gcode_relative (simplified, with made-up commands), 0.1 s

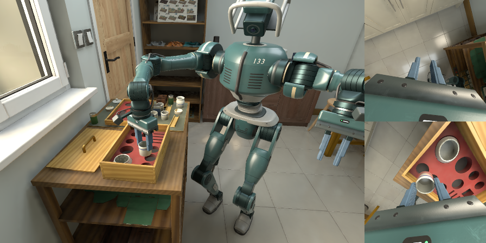R 572 -157 141, -1 0 -100, -3 -100 0, 45. L 387 378 232, 34 0 -94, -1 -100 -1, 26. Base. Camera 970 324 578, -69 -53 -49, -61 79 1

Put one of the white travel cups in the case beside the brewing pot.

T1 G91 G1 X1.7 Y1.6 Z-11.6 A-0.1 B0.0 C-0.2 S35.7
